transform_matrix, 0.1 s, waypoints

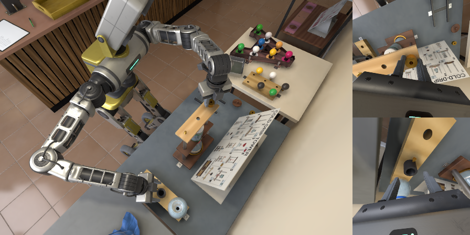R 436 -414 827, 38 18 -91, -42 91 0, 63. L 506 -40 1078, 0 0 -100, 71 71 0, 29. Base. Camera 586 -487 1729, -23 43 -87, 90 44 -2
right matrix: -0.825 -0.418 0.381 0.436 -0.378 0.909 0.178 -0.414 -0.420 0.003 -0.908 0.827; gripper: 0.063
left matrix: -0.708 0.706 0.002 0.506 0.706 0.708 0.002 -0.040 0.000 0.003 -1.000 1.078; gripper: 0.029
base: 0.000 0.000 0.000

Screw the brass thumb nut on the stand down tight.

right matrix: -0.825 -0.418 0.381 0.436 -0.378 0.909 0.178 -0.414 -0.420 0.003 -0.907 0.827
left matrix: -0.398 0.918 0.003 0.506 0.918 0.398 0.001 -0.040 0.000 0.003 -1.000 1.079; gripper: 0.022
base: 0.000 0.000 0.001
